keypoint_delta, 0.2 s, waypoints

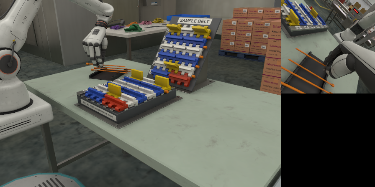R -230 327 1273, 0 100 1, -37 0 -93, 0, tips 21 54 176, 33 75 179, 10 76 178, -14 58 82, -31 58 75. Base. Camera 402, -1 37 93, 100 3 0

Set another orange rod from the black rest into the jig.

R519464475498499500502499499t503521493i497489496m499491496r499500499l500501498 B500500500
